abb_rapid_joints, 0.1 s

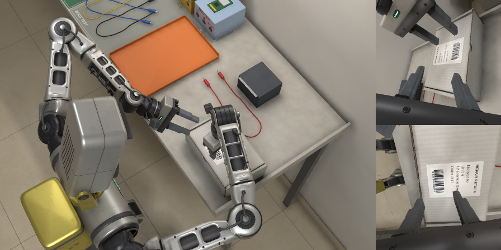R joints 95 17 -83 87 94 -99 -28, 453 -29 137, 0 -1 -100, 99 15 0, 52. L joints 122 58 -130 142 22 -32 16, 414 82 162, 65 -60 -46, -57 1 -82, 50. Torso joints 382. Base. Camera 39 -503 1450, 25 40 -88, 85 -53 0
T_ROB_R: MoveAbsJ [94.5,16.9,-83.0,86.8,93.9,-98.8,-28.2], vmax, fine, tool0;
T_ROB_R: g_MoveTo 51.5;
T_ROB_L: MoveAbsJ [122.5,58.1,-129.9,141.6,21.8,-32.4,16.4], vmax, fine, tool0;
T_ROB_L: g_MoveTo 49.7;
Set_torso [382.5];
Set_base [0.0,0.0,0.0];

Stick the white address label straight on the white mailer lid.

T_ROB_R: MoveAbsJ [97.8,20.5,-80.2,86.7,96.7,-103.2,-31.0], vmax, fine, tool0;
T_ROB_R: g_MoveTo 91.5;
T_ROB_L: MoveAbsJ [122.4,58.2,-129.9,141.5,21.8,-32.2,16.4], vmax, fine, tool0;
T_ROB_L: g_MoveTo 59.7;
Set_base [0.1,0.0,0.0];
